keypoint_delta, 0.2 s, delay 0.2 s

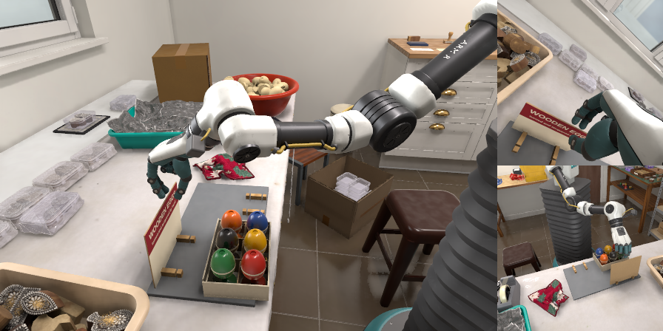R -164 357 489, -12 99 2, -97 -12 23, 16, tips 16 31 124, 24 62 126, 6 62 125, -10 40 66, -22 39 59. Base. Camera 546, -1 52 85, 100 2 0

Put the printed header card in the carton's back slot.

R482492494490499503497499494t500500500i500501500m500500500r500500500l500500500 B500500500
